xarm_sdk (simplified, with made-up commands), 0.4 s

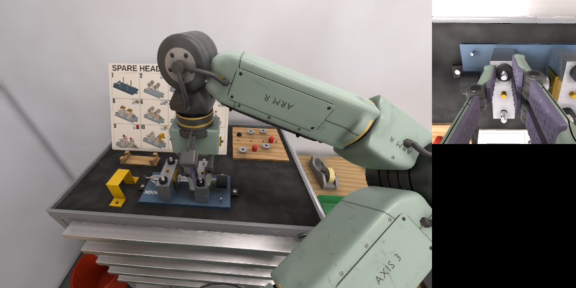R 494 59 1055, 0 0 -100, 0 100 0, 19. Base. Camera 243 6 1349, 79 5 -61, 7 -100 0
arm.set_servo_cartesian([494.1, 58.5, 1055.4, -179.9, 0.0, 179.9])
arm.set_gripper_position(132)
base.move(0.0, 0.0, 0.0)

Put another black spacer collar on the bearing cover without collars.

arm.set_servo_cartesian([494.1, 58.6, 1055.2, -179.9, 0.0, 179.9])
arm.set_gripper_position(241)
base.move(-0.1, 0.1, 0.0)
